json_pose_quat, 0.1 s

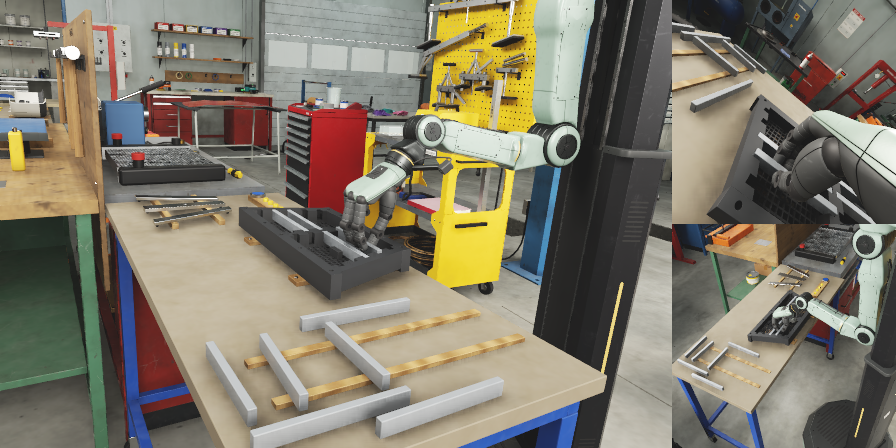R 476 138 67, 6 1 -100, 91 41 6, 7, tips 20 44 148, 31 70 149, 8 69 149, -13 51 67. Base. Camera 667 1161 398, -12 -95 -28, -99 11 5
{"arm": {"position": [0.476, 0.138, 0.067], "rotation": [0.024, 0.542, 0.840, 0.021], "gripper": 0.007, "thumb": [0.020, 0.044, 0.148], "index": [0.031, 0.070, 0.149], "middle": [0.008, 0.069, 0.149], "ring": [-0.013, 0.051, 0.067]}, "base": [0.000, 0.000, 0.000]}

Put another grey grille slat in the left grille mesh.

{"arm": {"position": [0.476, 0.138, 0.065], "gripper": 0.000, "thumb": [0.021, 0.060, 0.143], "index": [0.029, 0.062, 0.147], "middle": [0.008, 0.061, 0.146]}}
